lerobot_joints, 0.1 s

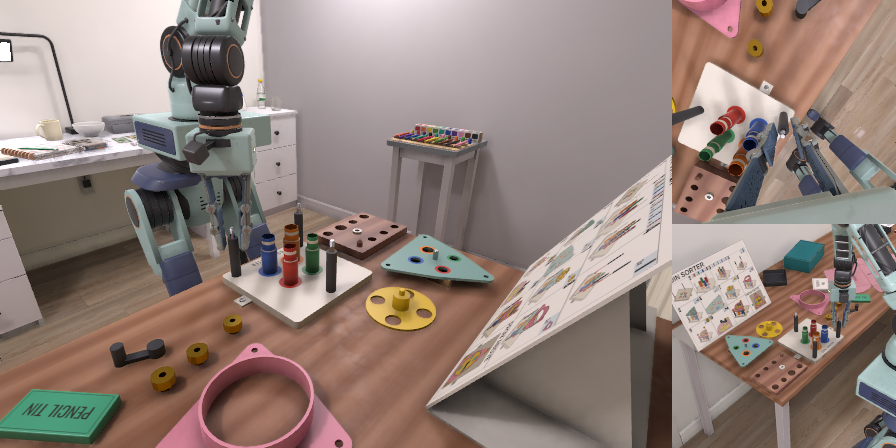R joints -6 38 -38 123 44 33 -20, 387 -172 871, 0 0 -100, -70 -72 0, 27. Torso joints 389. Base. Camera 895 -495 1153, -59 70 -40, 76 65 2
{"j1.pos": -6.3, "j2.pos": 38.0, "j3.pos": -37.8, "j4.pos": 123.3, "j5.pos": 43.9, "j6.pos": 33.3, "j7.pos": -19.9, "grip.pos": 19, "t1.pos": 389.3, "forward.pos": 0.0, "left.pos": 0.0, "turn_left.pos": 0.0}

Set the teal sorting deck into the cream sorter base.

{"j1.pos": -7.7, "j2.pos": 36.4, "j3.pos": -39.5, "j4.pos": 123.4, "j5.pos": 42.2, "j6.pos": 34.3, "j7.pos": -18.5, "grip.pos": 19, "t1.pos": 389.4, "forward.pos": 0.1, "left.pos": 0.0, "turn_left.pos": 0.0}
